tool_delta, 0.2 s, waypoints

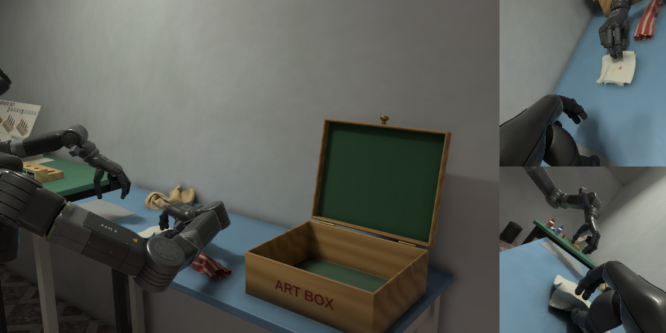R -254 578 1497, -43 79 43, -57 -61 55, 20, tips 15 29 124, 24 64 125, 6 64 125, -10 40 66, -21 39 59. L -461 513 1657, 0 100 0, -100 0 -9, 59, tips 15 -10 124, 24 -84 126, 7 -84 125, -10 -41 66, -21 -39 60. Base. Camera 615, 0 25 97, 100 1 0

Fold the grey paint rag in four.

R500497495500500500509t500494500i500506500m500506500r500500500l500500501 L500500500500500500501t500501500i500500500m500500500r500500500l500500500 B500500500
